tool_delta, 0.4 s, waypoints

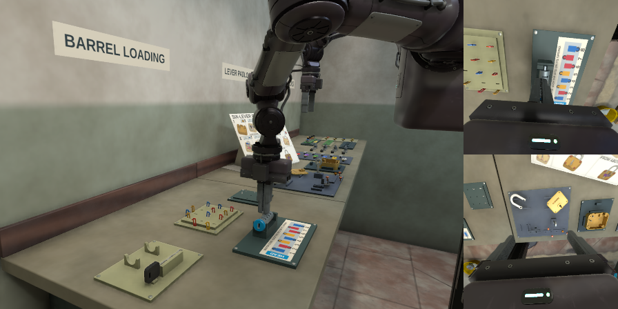R 294 38 1158, 0 100 0, 43 0 90, 110. L 84 259 680, 0 100 0, 90 0 -44, 2. Base. Camera 325, 0 19 98, 100 -3 0

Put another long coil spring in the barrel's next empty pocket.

R500500500500500500500 L500500502500500500511
